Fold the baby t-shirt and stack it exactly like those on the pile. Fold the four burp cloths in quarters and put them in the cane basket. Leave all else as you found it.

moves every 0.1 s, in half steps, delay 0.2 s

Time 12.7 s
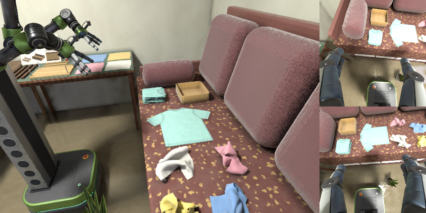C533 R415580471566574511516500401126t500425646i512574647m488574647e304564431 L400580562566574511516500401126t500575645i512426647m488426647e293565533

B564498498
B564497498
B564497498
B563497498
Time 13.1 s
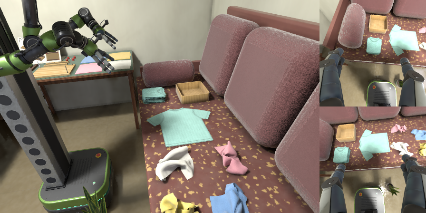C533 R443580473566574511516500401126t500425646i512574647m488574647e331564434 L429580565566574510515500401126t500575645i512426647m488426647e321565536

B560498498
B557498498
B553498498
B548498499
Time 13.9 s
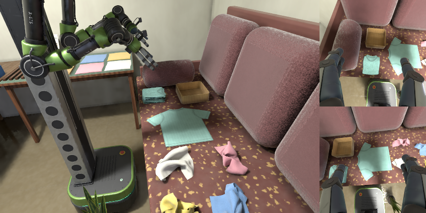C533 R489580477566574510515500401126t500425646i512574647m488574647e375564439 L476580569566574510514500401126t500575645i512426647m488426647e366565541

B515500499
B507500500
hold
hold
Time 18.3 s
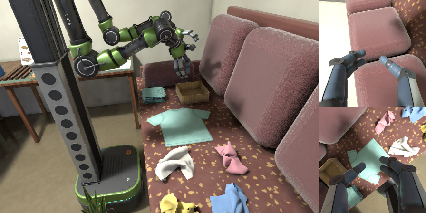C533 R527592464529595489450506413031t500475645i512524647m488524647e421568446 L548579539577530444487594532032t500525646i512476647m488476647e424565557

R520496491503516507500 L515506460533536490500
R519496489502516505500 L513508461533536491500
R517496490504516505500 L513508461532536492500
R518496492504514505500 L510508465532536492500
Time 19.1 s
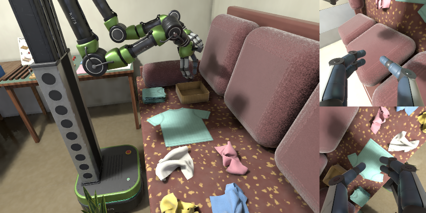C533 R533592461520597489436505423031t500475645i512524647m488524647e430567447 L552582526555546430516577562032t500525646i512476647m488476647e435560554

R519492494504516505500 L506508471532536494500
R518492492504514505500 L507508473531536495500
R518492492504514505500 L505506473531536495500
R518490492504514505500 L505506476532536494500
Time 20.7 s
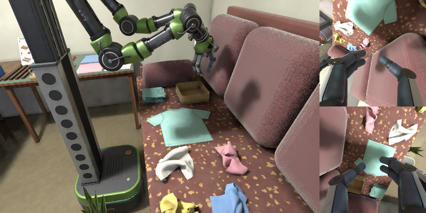C533 R547587455506600494414502450031t500475645i512524647m488524647e447562447 L557587513510588454578523559032t500525646i512476647m488476647e454548543

R519486494504516505500 L507488492531536497500
R519484494504516505500 L508488494534536498500
R519484494503516503500 L510484493534536498500
R517484494503516503500 L511482495534536498500
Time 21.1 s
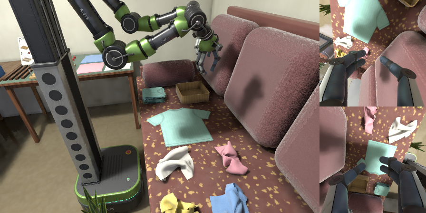C533 R550585454503600496410501457031t500475645i512524647m488524647e452560447 L558586512503595469588512545032t500525646i512476647m488476647e458544540

R517484494505516502500 L512480497534534498500
R519484494505516502500 L511478495534534498500
R516484493505514502500 L511476495531532497500
R511488495503510501500 L507482497523524498500
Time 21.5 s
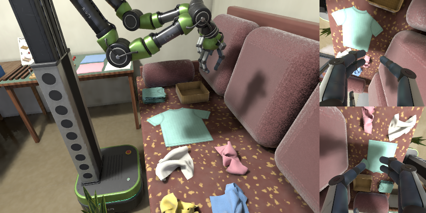C533 R554583453501600499406501466031t500475645i512524647m488524647e456558446 L560584511500599487596504528032t500525646i512476647m488476647e461540536

R505492498
hold
hold
hold
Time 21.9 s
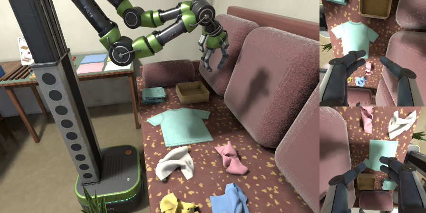C533 R556581452500600500404500471031t500475645i512524647m488524647e458557446 L562581510500600500599500516032t500525646i512476647m488476647e462538534

L497498503
hold
R495498504 L495498504
R495496504 L494498505
hold
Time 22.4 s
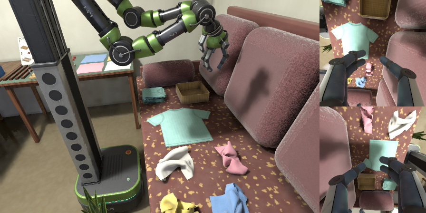C533 R556581452500600500404500471031t500475645i512524647m488524647e458557446 L562581511500600500599500516032t500525646i512476647m488476647e462538534

R495496502
hold
hold
hold
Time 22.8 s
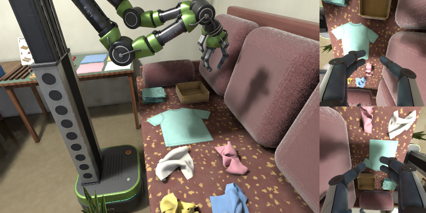C533 R556581452500600500404500471031t500475645i512524647m488524647e458557446 L562581511500600500599500516032t500525646i512476647m488476647e462538534

hold
R498502501 L496500502
R496510502e504508500 L496508502e504508500
R496520502e504520500 L496518502e504518500
R496530502e504532500 L496530502e504530500
R499540503e507540501 L498540501e504540500
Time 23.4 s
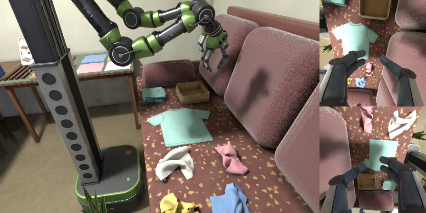C533 R555583452500600500404500471031t500475645i512524647m488524647e457558446 L561583511500600500599500516032t500525646i512476647m488476647e462540534

R499550503e504548500 L498550501e504548500
R498560501e503554501 L498560501e503552501
R496566502e500556500 L496566502e503554501
R496562502e500554500 L496562502e503554501
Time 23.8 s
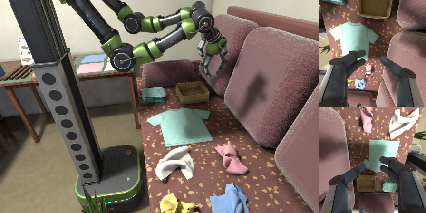C533 R556591452500600500404500471031t500475645i512524647m488524647e457566446 L562590511500600500599500516032t500525646i512476647m488476647e462547534

R496556502e503554501 L497558503e503552501
R496552502e504552500 L497554503e504552500
R498554501e504552500 L497554503e504552500
R498554501e504552500 L498554501e504552500
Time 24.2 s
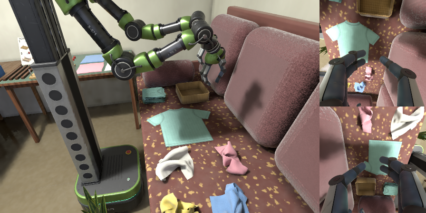C533 R555600452500600500404500471031t500475645i512524647m488524647e457573446 L561600511500600500599500516032t500525646i512476647m488476647e462554534

R498554501e504554500 L498552501e504552500
R498554501e504554500 L498554501e504552500
R496552502e504554500 L496552502e503552501
R497550503e504552500 L496552502e503552501
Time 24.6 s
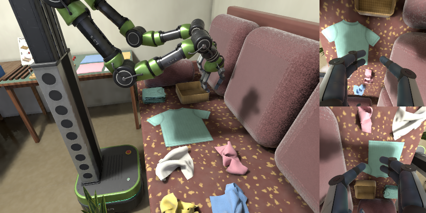C533 R556610452500600500404500471031t500475645i512524647m488524647e457584446 L562610511500600500599500516032t500525646i512476647m488476647e462566534

R497552503e504552500 L496554502e503552501
R497552503e504552500 L496554502e504552500
R498552501e504552500 L498552501e504552500
R498554501e504554500 L498554501e504552500
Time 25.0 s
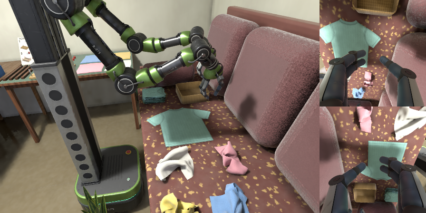C533 R556617452500600500404500471031t500475645i512524647m488524647e457591446 L561618511500600500599500516032t500525646i512476647m488476647e462572534

R498556501e504554500 L498554501e504552500
R498554501e504554500 L496554502e503554501
R496554502e504554500 L496554502e503554501
R496552502e504554500 L496554502e503554501
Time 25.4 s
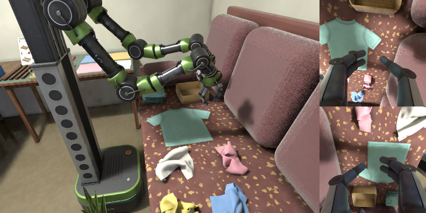C533 R556628452500600500404500471031t500475645i512524647m488524647e457602446 L562628511500600500599500516032t500525646i512476647m488476647e462584534

R496552502e504554500 L498554501e504552500
R498554501e504554500 L499554503e504552500
R498556501e504554500 L499554503e504552500
R498554501e504554500 L497554503e503554501
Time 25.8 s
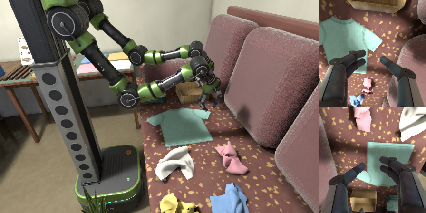C533 R555635452500600500404500471031t500475645i512524647m488524647e457609446 L561636511500600500599500516032t500525646i512476647m488476647e462590534

R498554501e504554500 L496554502e503554501
R496554502e503554501 L496556502e503554501
R496554502e503554501 L498554501e503552501
R498548501e504552500 L498548501e504552500
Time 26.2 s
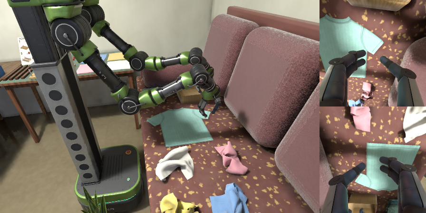C533 R556646452500600500404500471031t500475645i512524647m488524647e457620446 L561646511500600500599500516032t500525646i512476647m488476647e462602534

R498540501e509550500 L498538501e504550500
R498528501e509538500 L498528501e504538500
R498518501 L498518501
hold
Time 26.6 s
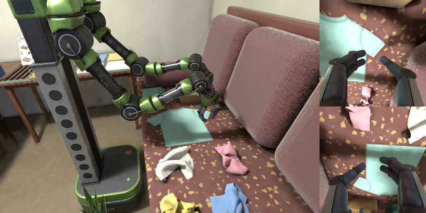C533 R555653452500600500404500471031t500475645i512524647m488524647e458629446 L562653511500600500599500516032t500525646i512476647m488476647e462610534

L496502502
R496500502
hold
hold
hold
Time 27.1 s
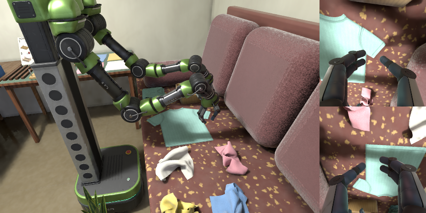C533 R555654452500600500404500471031t500475645i512524647m488524647e458630446 L561654511500600500599500516032t500525646i512476647m488476647e462611534

R500528500t500501500i500498500m500498500 L503530503
R500558500t500506499i500494499m500494499 L511558504
R500584500t500501500i500498500m500498500 L516584506
R502590499t500507498i500494498m500494498 L520590504
R502592499t500499501i500501500m500501500 L520592504
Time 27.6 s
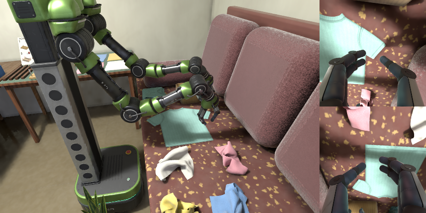C533 R556660452500600500404500471025t500478645i512521646m488521646e456631446 L563660511500600500599500516032t500525646i512476647m488476647e463610534

R502590499 L517588503
R500572500i500503501m500503501 L511572504
R500552500 L503550503
R498534501 L499534503
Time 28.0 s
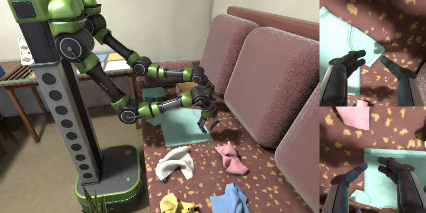C533 R556675452500600500404500471025t500478645i512520646m488520646e454632446 L566675512499600500599501516032t500525646i512476647m488476647e467606533

R498526501 L496526502
R496518502 L496518502
hold
R498502501
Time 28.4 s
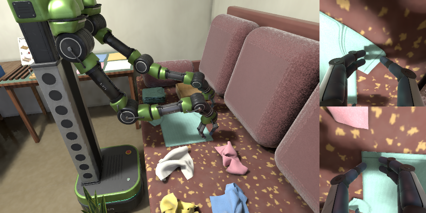C533 R556681452500600500404500471026t500478646i512521646m488521646e453632446 L567681512500600500599500516032t500525646i512476647m488476647e469603533

hold
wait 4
R500498500 L497496499
hold
hold
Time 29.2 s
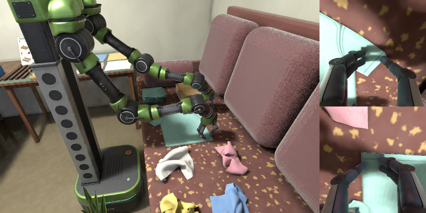C533 R556682452500600500404500471026t500478646i512521646m488521646e453632446 L567682512500600500599500516032t500525646i512476647m488476647e469603533

L496498502
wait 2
R496500502 L496500502
R496504502 L496504502
R498508501 L496506502
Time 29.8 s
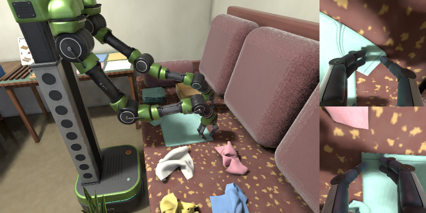C533 R557682452500600500404500471026t500478646i512521646m488521646e453632446 L567682512500600500599500516032t500525646i512476647m488476647e469603533

R498508501 L496508502
R498506501
hold
hold
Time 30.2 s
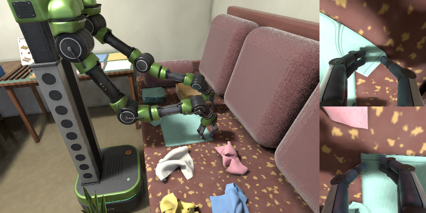C533 R556683452500600500404500471026t500478646i512521646m488521646e453632446 L567683512500600500599500516032t500525646i512476647m488476647e470602533

hold
R496502502t500505500i500496500m500496500 L492504501t500495500i500505500m500505500
R496504500 L490506502
R493504499t500505500i500496500m500496500 L487506501t500495500i500505500m500505500
R491504500t500505500i500496500m500496500 L487506501t500495500i500505500m500505500
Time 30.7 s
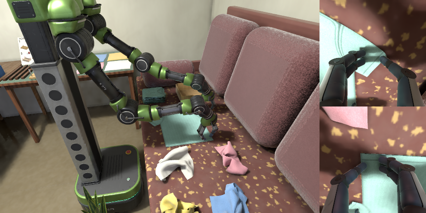C533 R556683452500600500404500471023t500480646i512520646m488520646e453632446 L567683512500600500599500516028t500523646i512478647m488478647e470602533

R491504500t500505500i500496500m500496500 L485506500t500495500i500505500m500505500
R491504500t500505500i500496501m500496501 L485506500t500495500i500505500m500505500
R491504500t500505500i500496501m500496501 L485506500t500495500i500505500m500505500
R490504498t500505500i500496500m500496500 L485506500t500495500i500505500m500505500
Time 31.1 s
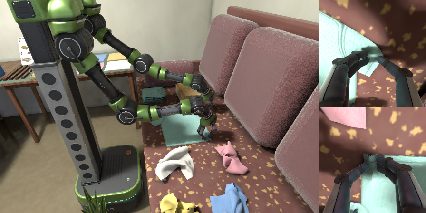C533 R555683451501600500404501471012t500486645i512515646m488515646e452633446 L566683511501600500599499516016t500517645i512483647m488483647e468605533

R490504498t500505500i500495500m500495500 L485506500t500496500i500505500m500505500
R491504500t500505500i500495500m500495500 L487506499t500496500i500504500m500505500
Rt500505500m500496500 Lt500496500i500504500m500505500
R496504500t500506500i500495500m500495500 Lt500496500i500504500m500505500
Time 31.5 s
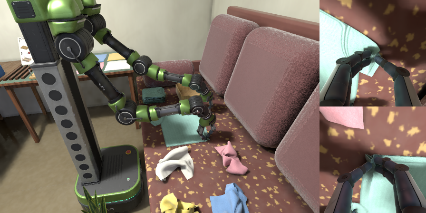C533 R554683451500600500404500471003t500491646i512511646m488511646e451633446 L564683511501600500599499516006t500512645i512489646m488489646e466607533

Rt500501499i500495500m500495500 Lt500496500i500504500m500505500
Ri500494500m500494500 Lt500496500i500504500m500505500
Ri500493499m500493499 L495506502t500498500i500505500m500505500
Rt500503499i500496499m500496499 Lt500501500i500505500m500506500
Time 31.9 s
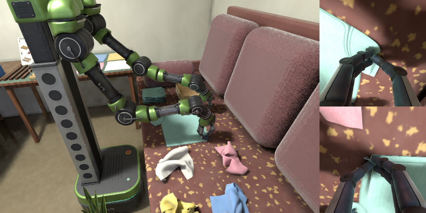C533 R554683451501600500404501471000t500492647i512507647m488507647e450633446 L564683511501600500599500516000t500508645i512493647m488494647e465608533

Rt500513495i500492496m500492496 Li500506500
Rt500523489i500485492m500485492 Lt500489495i500508496m500508496
Rt500529483i500479488m500480488 Lt500479490i500514492m500515492
Lt500472484i500519488m500520488
hold
R496502500i500480489 L495502502
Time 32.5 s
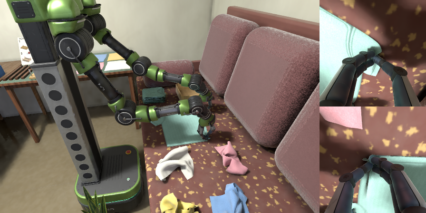C533 R554683451501600500404501471000t500492646i512504647m488505647e450633446 L564683511500600500599500516000t500507645i512497646m488498647e465608533

R496494500 L493488503
R496488502 L491474504
R496486500m500480489 L487462501
R494486501 L483456501
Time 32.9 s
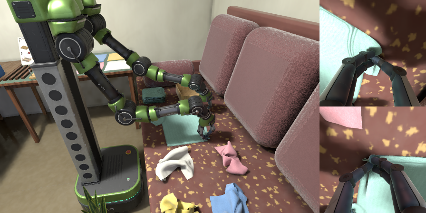C533 R554683451500600500404500471000t500492646i512504647m488505646e450633446 L563683511500600500599500516000t500506645i512497646m488499646e464609533

R494488501 L479454498
R494490501 L477454497
R493490499 L470454496
R490490498 L461454496
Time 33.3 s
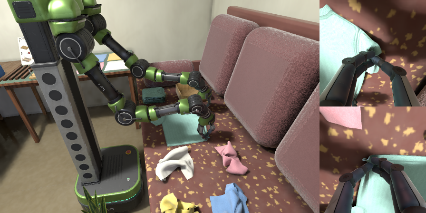C533 R553681451500600500404500471000t500492646i512504647m488505646e450634446 L561676511500600500599500516000t500506645i512497646m488499646e460613534

R488490499 L454454496
R487490499 L449456494
R485492500 L441462491
R484494498 L431468489
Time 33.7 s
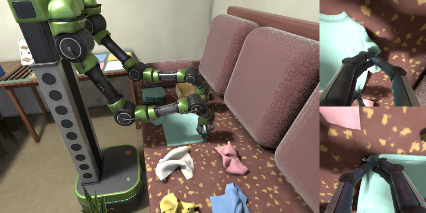C533 R552680451500600500404500471000t500492646i512504647m488505646e449634445 L555668510500600500599500516000t500506645i512497646m488499646e454619535

R484494498 L423474489
R486494498 L425478490
R488496499 L447484493
hold
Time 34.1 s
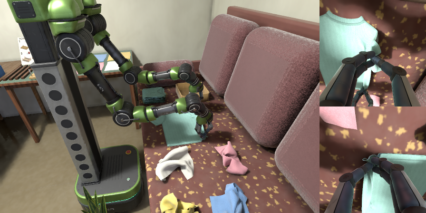C533 R550679450500600500404500471000t500492646i512504647m488505646e446635445 L544663508501600500599499516000t500506645i512497646m488499646e446625536

hold
hold
hold
R494496501500500491500 L479504498500500491500
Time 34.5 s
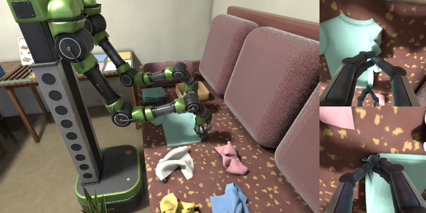C533 R549679450500600500404500471000t500492646i512504647m488505646e446635445 L540662508500600500599500516000t500506645i512497646m488499646e444627536

R489496500503500481500 L460508494503502481500
R484496498504500474500 L444514492504502474500
R484496498505500472500 L439514490504502470500
R484498498506500469500 L439522492506500469500
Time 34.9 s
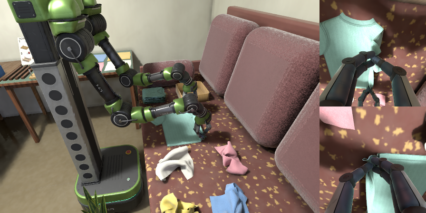C533 R548679450506600501405506471000t500492646i512504647m488505646e441637445 L536663507506600501599494515000t500506645i512497646m488499646e437631537

R487502499506500469500 L442530493506500469500
R484504498506500469500 L444536492506500469500
R484504498504500470500 L447538493504500470500
R486504498505500472500 L454536495503500472500
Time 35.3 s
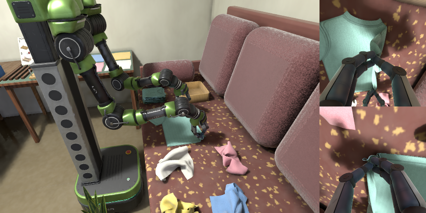C533 R546679450522597504407523471000t500493646i512504647m488505646e430640445 L527667506523597504596477515000t500506645i512497646m488499646e421637541

R488504499504500474500 L463536495505500476500
R491504500503500477500 L470536496504500479500
R491506500504502479500 L474536496504500479500
R491506500504500479500 L477536497504502479500
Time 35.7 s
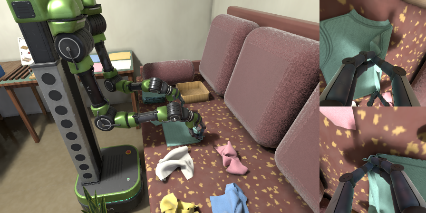C533 R545679450537593506412537472000t500493646i512504647m488505646e422641445 L521673505537593506592462514000t500506645i512497646m488500646e411640545

R491506500504500480500 L477534497502502479500
R493502499502500486500 L482524499502500486500
L489514500
hold
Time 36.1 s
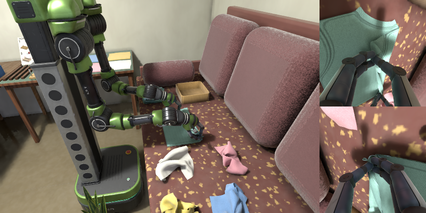C533 R544680449547588508416547473000t500493646i512504647m488505646e416642445 L517678504547588507587452513000t500506645i512497646m488500646e405641548

R498500501
hold
hold
hold
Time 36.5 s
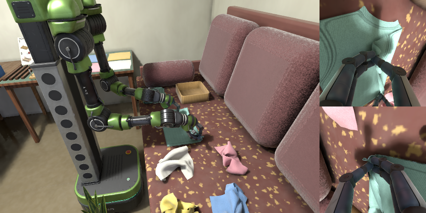C533 R544681449549587508417549473000t500493646i512504647m488505646e415642445 L517680504549587508586450513000t500506645i512497646m488500646e404641549

R498496501t500526484 L497498499i500518490m500517490
R496496500t500515490i500491494m500491494 L496496500t500487492i500508495m500506495
R496494500t500494498i500510499m500510499 L496494500t500508499i500488500m500487500
R496494500t500478500i500523500m500520500 Lt500518501i500480501m500477501
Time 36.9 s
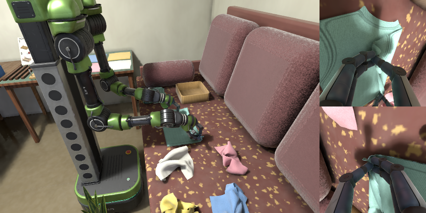C533 R544680449549587508417549473000t500492645i512505646m488505646e415642445 L517680504549587508586450513000t500506645i512497646m488499645e404641548

R496492500t500475501i500524501m500524501 L496494500t500526502i500480501m500478502
Ri500519501m500519501 L496494500i500480500m500480501
R496494500t500493500i500508500m500510500 L496494500t500510500i500488500
R496494500m500503500 L496494502i500494500
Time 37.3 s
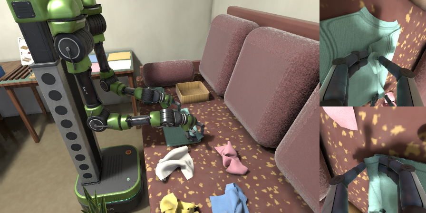C533 R543680449549587508417549473040t500470645i512527646m488527646e415642445 L516679504549587508586450513035t500528646i512476646m488476647e404641549

R496494500i500501500 L496494502
R496494500 L496494500
R496494500 L496494500
R496494500 L496494500
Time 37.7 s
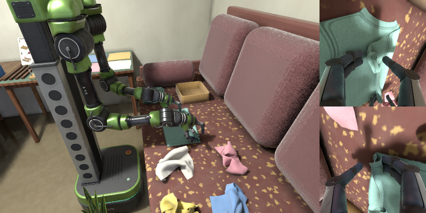C533 R543679449549587508417549473044t500468645i512530646m488530646e414642445 L516678504549587508586450513044t500531645i512470646m488470646e404641549

R496494500 L496494500
R496494502 L496494500
R496492502 L496494500
L496494502
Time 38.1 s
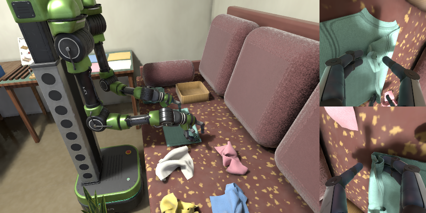C533 R542678449549587508417549473044t500468645i512530646m488530646e414642445 L515677504549587508586450513044t500531645i512470646m488470646e404641549

L496496502
R497496499
hold
hold
R498498501
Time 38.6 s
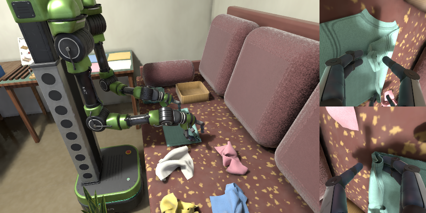C533 R542678449549587508417549473044t500468645i512530646m488530646e414642445 L515677504549587508586450513044t500531645i512470646m488470646e403641549

hold
hold
hold
L500500500
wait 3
R498498501499500512500 L504500500499500512500
R496498502495500524500 L513504499495500524500
R497496503495500533500 L519504498493500534500
